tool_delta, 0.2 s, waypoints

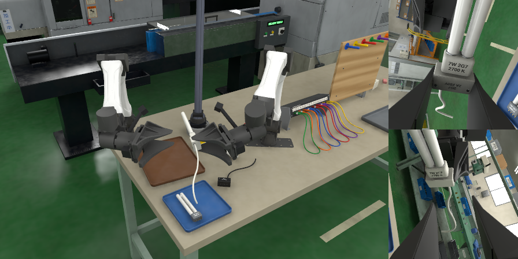R -73 536 814, 97 0 -26, -5 -98 -18, 46. L 8 552 810, -91 26 -32, 18 95 25, 44. Camera 779, 0 53 85, 100 0 0

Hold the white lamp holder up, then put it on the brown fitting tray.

R501500500500501500500 L516517506487496499490
